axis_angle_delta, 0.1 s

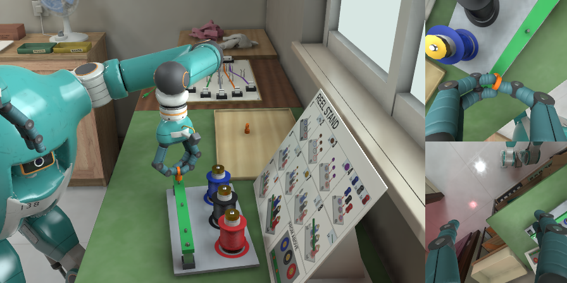R 379 -223 280, 0 0 -100, 0 100 0, 126, tips 0 -75 146, 12 74 147, -12 74 147. L 454 145 88, 1 -1 -100, -32 -95 0, 0, tips 0 9 129, 12 -8 131, -12 -5 129. Base. Camera 1009 -551 628, -49 74 -46, 84 54 -2

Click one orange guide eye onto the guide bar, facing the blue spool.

right position: 0.0 0.0 0.0
left position: 0.0 0.0 -0.4; rotation: -0.48 -0.49 -0.72 6.6; thumb: 0.0 -0.3 -0.1; index: 0.0 0.3 -0.2; middle: 0.0 0.1 0.0
base: 0.0 0.0 0.0
